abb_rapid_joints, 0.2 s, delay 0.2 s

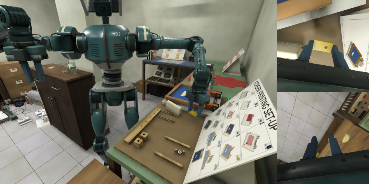R joints 95 63 -75 122 -78 105 -120, 368 -254 293, 1 0 -100, -1 100 0, 29. L joints 64 87 -88 108 81 -68 -47, 347 450 63, 0 0 -100, 93 36 0, 47. Torso joints 475. Base. Camera 885 87 450, -90 10 -42, 12 99 -1
T_ROB_R: MoveAbsJ [94.8,63.0,-75.0,121.8,-78.1,104.6,-119.7], vmax, fine, tool0;
T_ROB_R: g_MoveTo 29.3;
T_ROB_L: MoveAbsJ [64.1,87.2,-87.6,107.9,81.0,-68.0,-46.7], vmax, fine, tool0;
T_ROB_L: g_MoveTo 47.4;
Set_torso [475.4];
Set_base [0.0,0.0,0.0];

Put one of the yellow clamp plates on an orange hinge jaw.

T_ROB_R: MoveAbsJ [94.8,63.0,-75.1,121.8,-78.1,104.6,-119.8], vmax, fine, tool0;
T_ROB_L: MoveAbsJ [70.5,103.4,-86.2,110.2,89.1,-74.1,-52.5], vmax, fine, tool0;
T_ROB_L: g_MoveTo 37.4;
Set_base [-0.2,0.1,0.0];
